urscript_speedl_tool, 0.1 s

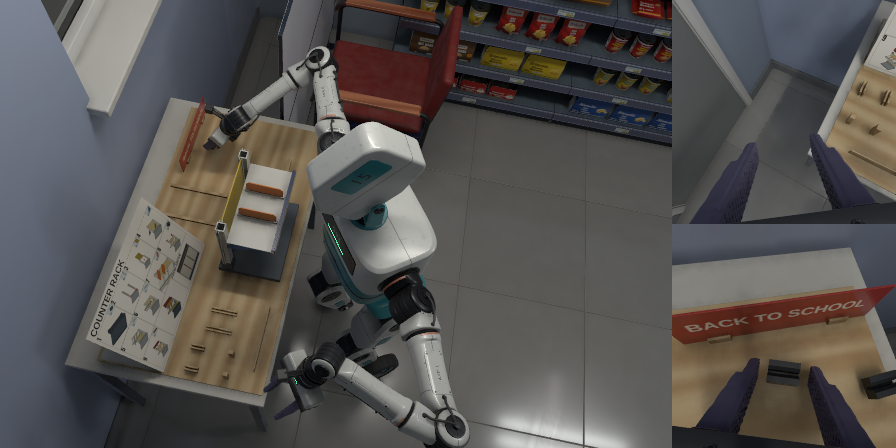R -306 1734 1138, -43 87 25, 50 0 87, 56. L -47 1503 231, -46 86 -21, -42 0 91, 60. Base. Camera 1792, 6 90 43, 100 -7 0

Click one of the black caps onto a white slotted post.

speedl(in_tool([-0.014, 0.004, 0.041, 0.00, 0.00, 0.00]), a=5) # right
rq_move(143) # right
speedl(in_tool([0.000, 0.000, 0.000, 0.00, 0.00, 0.00]), a=5) # left
rq_move(136) # left
set_base([0.000, 0.000, 0.00])
